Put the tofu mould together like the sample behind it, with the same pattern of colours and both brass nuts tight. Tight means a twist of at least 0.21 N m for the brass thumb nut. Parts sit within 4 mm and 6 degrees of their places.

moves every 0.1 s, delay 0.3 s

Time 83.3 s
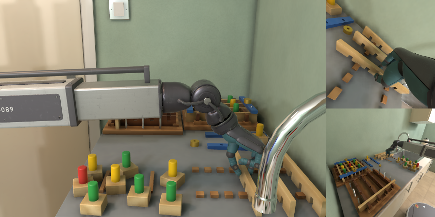C517 R557598426501600499600499499001t515533622i516562622m506536586r492531578l482532570e504549424

Rt500505498i500496499r500500499l501500500
Rt501510496i502489497m501499496r500499496l501499497
Rt501515494i502485496m501498496l502499496
Rm501498496r500499496l502499496
R500500500m500498496r500499496l502499496
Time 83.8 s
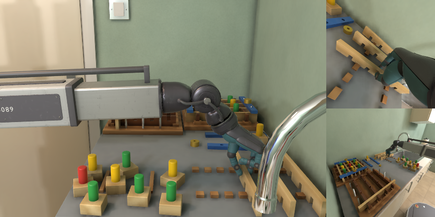C517 R557598426501600499600499499000t515536622i516560622m506536586r492531578l482532570e504549424

Rm500498496r500499496l501499496
Rt502512495i502489497m500499496r500499496l501499496
Rt501511496i501491497m500499496r500499496l501500496
Rt501510497i501492498m500499496r500499496
Rm500499496r500499496l500500498
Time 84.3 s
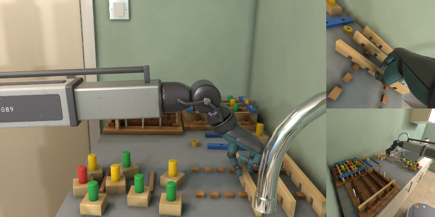C517 R557598426501600499600499499000t515537622i516558622m507533579r492529572l484530563e504549424

R500500499t501512496i502489497m500499496r500499496l500500498
Rm500500497r500500496
R500497500m500500497l500501499
R500493500m500501498r500500497
R499485502
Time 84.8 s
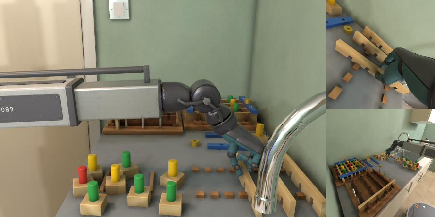C517 R557598426501600499600499499000t515537622i516559622m507532574r492528568l484530558e504549424

R498473504
R493464512
R486461523
R479466533
R474474539
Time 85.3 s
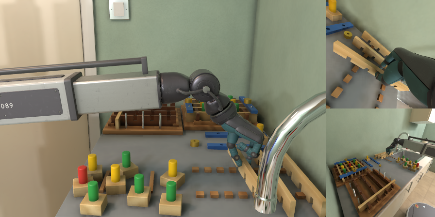C517 R556589427501600499600499499000t515537622i517559622m507532571r492528565l483531557e503544424

R472482543
R471487545
R471491546
R471493546
R471495545501500501500
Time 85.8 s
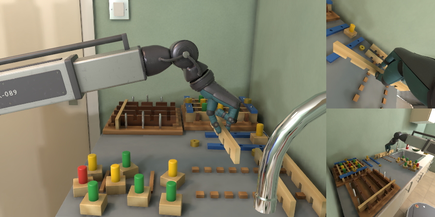C517 R544575446501600499600499499000t515537622i517559622m507532571r492528565l483531557e493531439

R470498545
R471499546
R471499546t503511496m500500499r500501498
R471499546
R470500546
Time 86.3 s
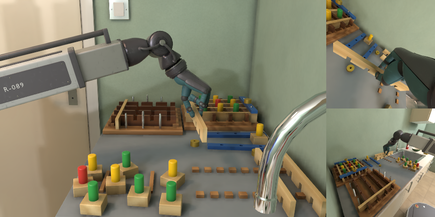C517 R528572470501600499600499499000t515537622i517559622m507532571r492528565l483531557e478528458

R470500545
R471500545
R471500545
R471500546
R471500545
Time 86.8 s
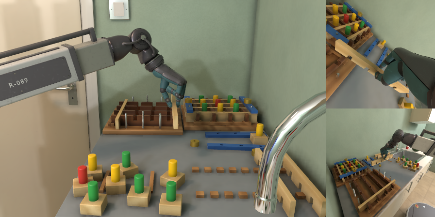C517 R513572495501600499600499499000t516537622i517559622m507532570r492529564l483531557e464528478

R471500545
R471500545
R471500546
R471501545
R471504544500500501500
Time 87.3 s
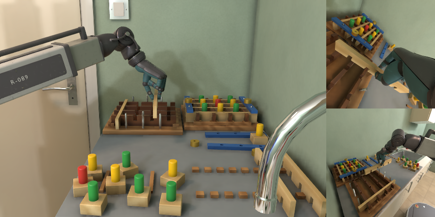C517 R497572519501600499600499499000t516537622i517559622m507532570r492529564l483531557e452528498

R474509540
R480515532
R488518520
R495516509
R499511502
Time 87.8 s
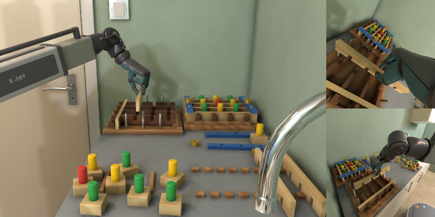C517 R482575542501600499600499499000t516537622i517559622m507532570r492529564l483531557e440530518

hold
hold
hold
hold
hold
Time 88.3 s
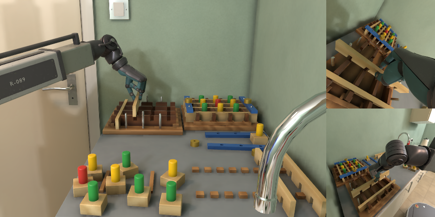C517 R480581546500600499600500499000t516537622i517559622m507532570r492529564l483531557e437535523

R502499498
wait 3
R501501499
R501504499500501501500
R502505498499501501500
R502506498
R501506499
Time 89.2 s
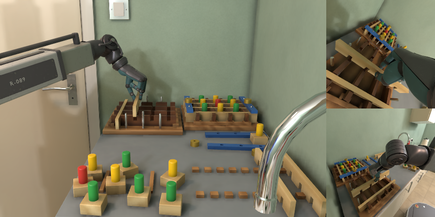C517 R480581546500600499600500499000t516537622i517559622m507532570r493529564l483531557e437535522

R501506499
R501505499
R501505499
R501505500
R501506500
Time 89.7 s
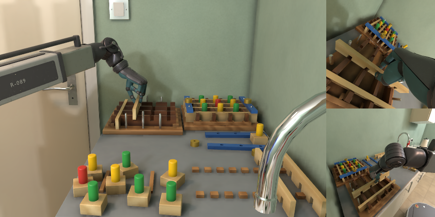C517 R480584545500600498600500498000t516537622i517559622m507532570r492529564l483531557e438538523

R501506499
R501506499
R501505499
R501505499
R501506499
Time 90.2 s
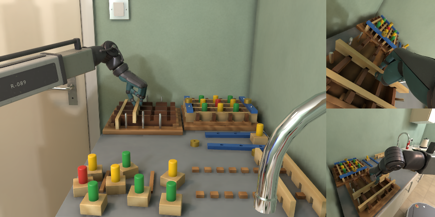C517 R480587545500600498600500498000t516537622i517559622m507532570r492529564l483531557e438540523

R501506499
R501505499
R501505499
R501505500
R501506500
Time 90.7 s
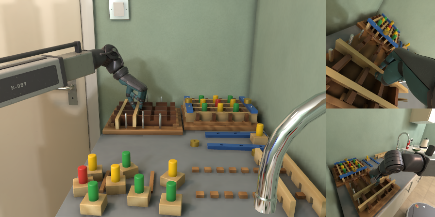C517 R480590545499600498600500498000t516537622i517559622m507532570r492529564l483531557e438543523

R501505499
hold
R501501499
hold
hold
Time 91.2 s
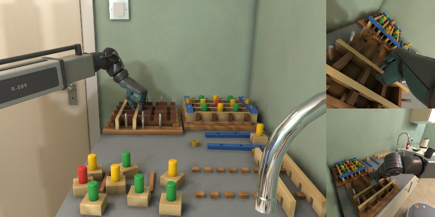C517 R480593545500600498600500498000t516537622i517559622m507532570r492529564l483531557e438545523

Rt501508497i501493498
R501500499t500502500i500498500r500500499l501500500
R501499499t500499500i500501500r500500501l500500501
R501498499r499500500l499500500
R501491499t500499500r500500499l500500501
R502481499t500499500i500501500r500500499l501500500
R504468497t500496500i499504501l501500500
R508461491t500494500i499506501m500501507r500500503l500499504
R519472476i499504501m500501506r500499506l500499506
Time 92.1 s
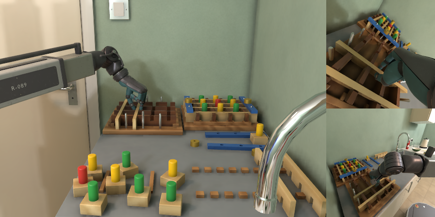C517 R480591545500600498600500498000t516535622i517561622m507532570r492529565l483531557e438544523

R531488462t499497500m500502511r499502509l500500507
R537498455m500502506r499501506l500501505
R538500454m499503508r499501504l499502508
R538500454m499502506r500501503
R537500454
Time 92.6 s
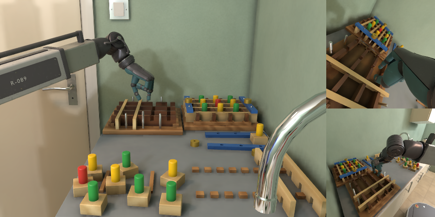C517 R489578534499600498600501498006t515529622i516566623m507534579r492529572l483530563e444533515

R537500454r500501502
R537500454501500499500l501501502
R537500454
R538500454
R538500455
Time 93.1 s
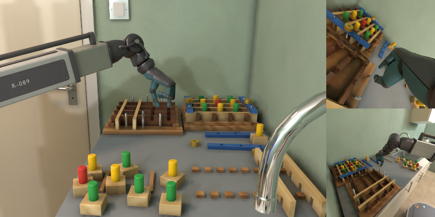C517 R508578510499600498600501498007t515529622i515566623m506536586r492531577l482532570e459533495

R537500454
R537500454
R537500454
R537500454
R537500454500500499500
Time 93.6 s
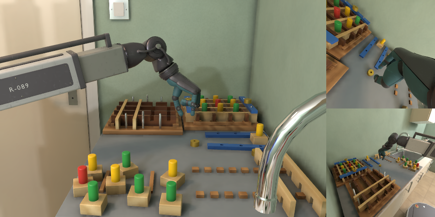C517 R525578489499600499600501498007t515529622i515566623m506536586r492531578l482532570e475533476

R537500455
R537500455
R537500454
R537500454
R537501454
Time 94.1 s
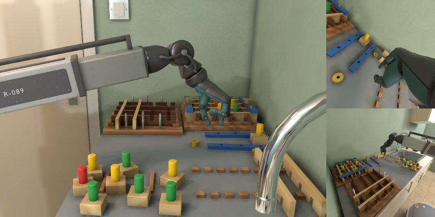C517 R546578463500600500600500499007t515529622i515566623m506536586r492531578l482532570e492533456

R537503455500500499500
R536508456
R534513457
R528520465
R519524476
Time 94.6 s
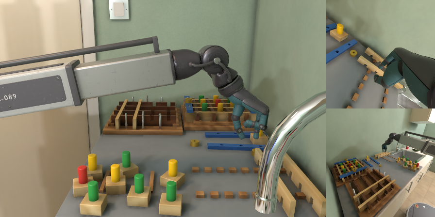C517 R565579439500600500600500499007t515529622i515566623m506536586r492531578l482532570e510533436

R510523488
R504516496
R500508500
R500503500
R500500500
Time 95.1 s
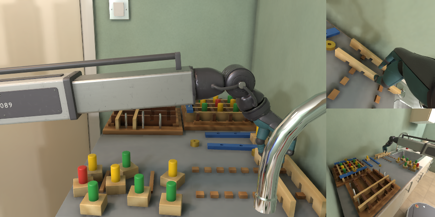C517 R575589425500600500600500499007t515529622i515566623m506536586r492531578l482532570e522541423

hold
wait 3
R500500501
hold
hold
hold
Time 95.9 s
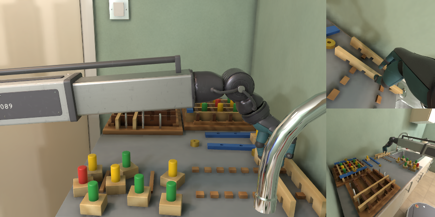C517 R575591426500600500600500499007t515529622i515566623m506536586r492531578l482532570e522543423

R500506500
R500511499
R500514499500499500500
R501514500
R501511500
R500507500
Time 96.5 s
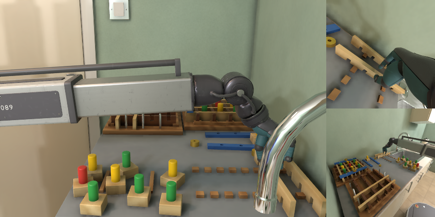C517 R575594426500600500600500499007t515529622i515566623m506536586r492531578l482532570e521545423

R500503500
hold
hold
hold
Rt500504500i500496500
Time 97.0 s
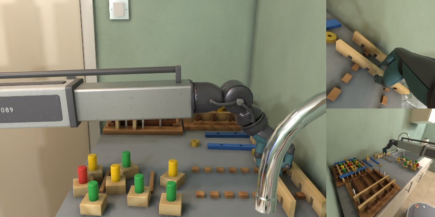C517 R575598426501600500600499499007t515529622i515566623m506536586r492531578l482532570e521549423

Rt500506500i500495499
R499500500i501495499
Rt500505500i501497500
Ri500499500
Rt500501500
Rt501505498i500501500m500500499r500500499l500500499
Rt501511496i501495499m501498496r500499496l501499497
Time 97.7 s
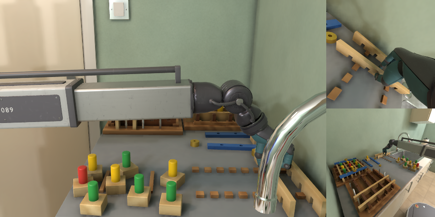C517 R574598426501600500600499499000t515535622i516561622m506536586r492531578l482532570e521549423

Rt501514494i501490497l502499496
Rt501511495i502489497m500498496r500499496l502499496
Rt501514495i502485496m500498496r500499496l502500496
Rm500498496r500499496l501499496
R500499500m500499496r500499496l501499496
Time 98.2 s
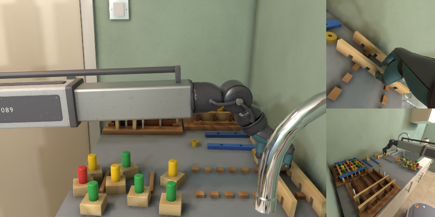C517 R574598426500600500600500499000t515539621i516562622m507535584r492530575l482531568e521549423

Rm500499496r500499496l501499496
Rt501514495i502489497m500499496r500499496
Rt501512496i502490498m500499496r500499496l500500498
Rt501511496i502491498m501499496r500500496
Ri501489497m501499496l500501499
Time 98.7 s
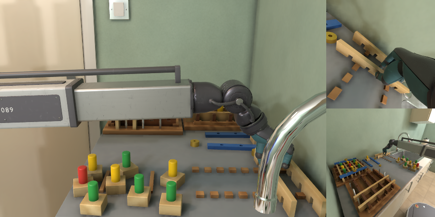C517 R574598426500600500600500499000t515538622i516560622m506533579r492529571l484530562e521549423

Rm500499496r500500497l500501499
R500497499m500500497r500500497l500501499
R500494499
R499485501i502489497m500501498
R498473505
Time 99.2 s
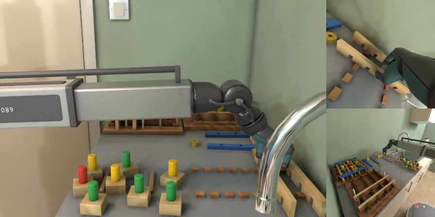C517 R574598426500600500600500499000t515539622i516561622m507532573r492528566l483530558e521549423

R492465513
R484463524
R477469534
R473476540
R472484543
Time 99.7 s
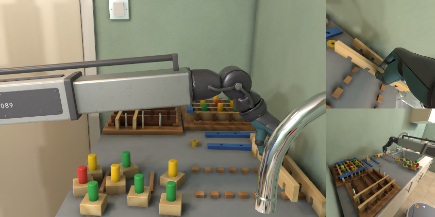C517 R573588428501600500600499499000t515539622i516561622m507533570r492528564l483531557e520540425

R471489545
R470493545
R470495545
R470497545
R470499545
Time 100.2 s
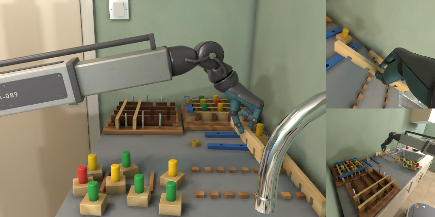C517 R559576449501600499600499499000t515539622i516561622m507533570r492528564l483531557e506531443

R470500545
R470500545
R470499545
R470499545
R470500545
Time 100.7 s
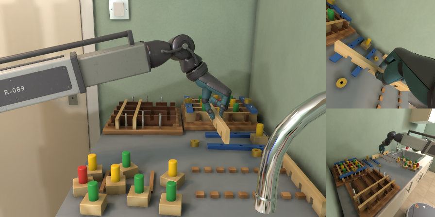C517 R543575473501600499600499499000t515539622i516561622m507533570r492528564l483531557e491530462

R470500545
R470500545
R471500545
R471500545
R471500545
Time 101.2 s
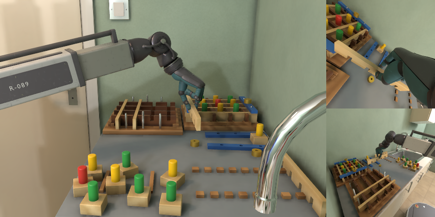C517 R528575497501600499600499499000t515539622i516561622m507533570r492528564l483531557e477530482

R470499545
R470499544
R470500544
R470501545
R474504541
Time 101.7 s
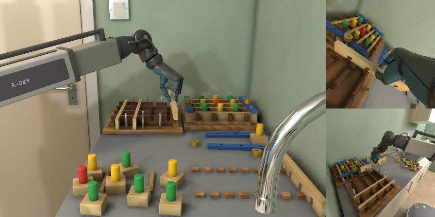C517 R512575521501600499600499499000t515539622i516561622m507533570r492528564l483531557e464530502

R479510533
R486514522
R493514510
R498510502
hold
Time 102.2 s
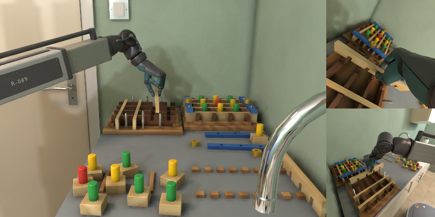C517 R497577543501600499600499499000t515539622i516561622m507533570r492528564l483531557e453531521

R501501499
hold
hold
hold
hold
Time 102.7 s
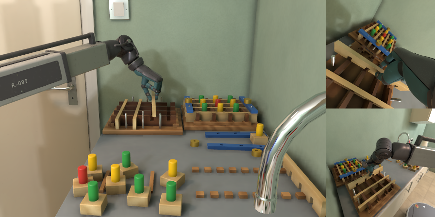C517 R495581546501600500600499499000t515539622i516561622m507533570r492528564l483531557e451535523

hold
R502500498
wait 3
R500500499500502501500
R500502499500506501500
R500503499500506501500
R501503499500503501500
R501503499
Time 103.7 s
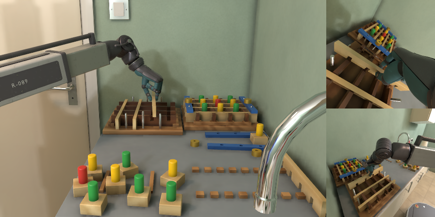C517 R496581545500600500600500498000t515539622i516561622m507533570r492528564l483531557e451535523

R501505499
R501506499
R501505499
R501505499
R501505499
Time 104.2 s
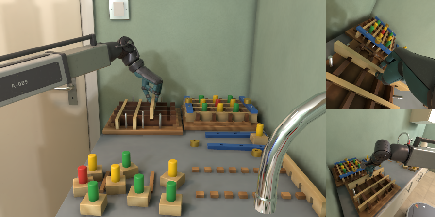C517 R495583545499600500600501493000t515539622i516561622m507533570r492528564l483531557e451537524

R501505499
R501506499
R501506499
R501506499
R501505499
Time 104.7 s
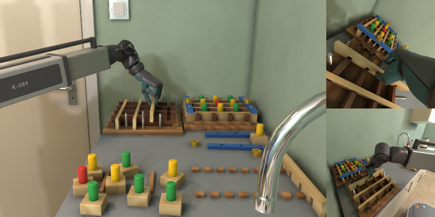C517 R495586545499600500600501493000t515539622i516561622m507533570r492528564l483531557e451539524

R501505500
R501505500
R501505499
R501506499
R501506499
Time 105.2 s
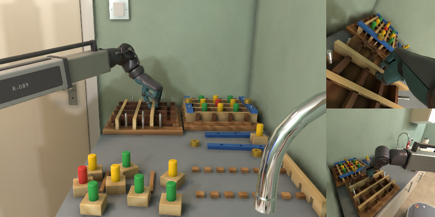C517 R495589545499600500600501493000t515539622i516561622m507533570r492528564l483531557e451542524

R501506499
R501505499
R501504499
hold
hold
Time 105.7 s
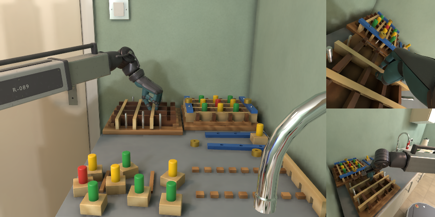C517 R495592545499600500600501493000t515539622i516561622m507533570r492528564l483531557e451544524

Rt501507498i500493498
R501500500t500502500i500498500
Rt500499500i500501500r500500501
R501498499r500500501
R501491499t500499500r500500499
R502481498i500501500r500500499
R505470493t500498500i500502500
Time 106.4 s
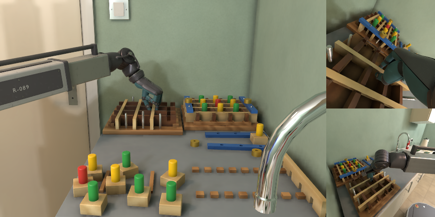C517 R495593545499600500600501493000t515537622i516563622m507533570r492528565l483531557e451545524

R511464486500500499500t500497499i500503500m500500502r500500501l500500501
R522472473500500498500t501494499i500504500m500500506r500500503l500499505
R532485462500499497500t500494500m500500509r499502507l500501509
R537495455500499497500t500495500i499502500m500502507r499501507l500500506
R537498454499500497500m499503509
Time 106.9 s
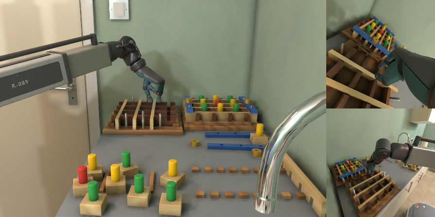C517 R498580542500600500600500493000t514535622i516565623m507533571r493528565l483531557e453536522

R537500454499500496500i499500500m499503508r500501503l500500505
R537500455500499496500i500499500r500501503
R537500455500499496500r500501503
R537500454r499501503l500501502
R536501455500500497500l500501502
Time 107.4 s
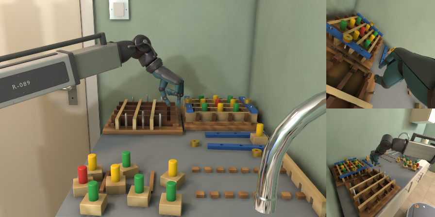C517 R517578518506600499600494494008t515529622i515567623m506536585r492530574l482531566e465534504

R537500455500500496500
R537500455499500496500l500501502
R537500454499499496500
R537501454500499496500
R536501454500500496500
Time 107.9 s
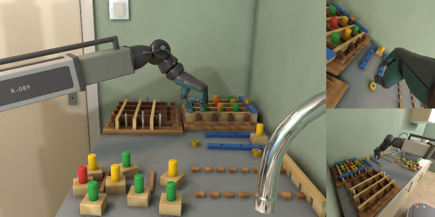C517 R536578495511599499599489495007t515529622i515566623m506536586r491531578l482532570e479535484

R536500455500500496500
R536499455500500496500
R537500455500500496500
R537500455500499496500
R537500455499499497500
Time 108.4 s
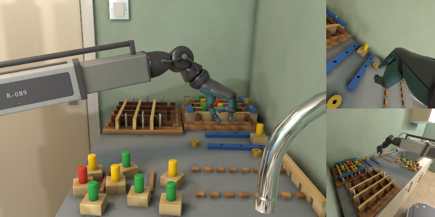C517 R552578474516599499599484497008t515529622i515566623m506536586r491531579l482532570e493537464

R536500454499500497500
R536502455500500496500
R536504455500500496500
R536508455500500496500
R534513458500499496500
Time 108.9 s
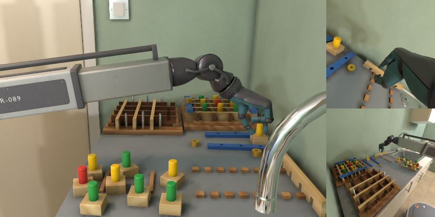C517 R573578448522597499597478498008t515529622i515566623m506536586r491531579l482532570e509538444

R527520466
R519524476500500498500
R510522488
R504517496
R500508500
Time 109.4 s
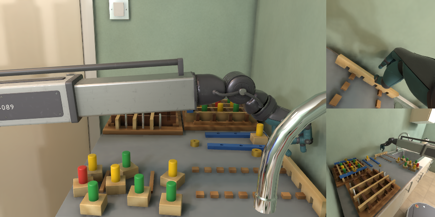C517 R589584428527596499596473499008t515529622i515566623m506536586r491531579l482532570e523545426

R500503500
hold
hold
hold
hold
R500500501
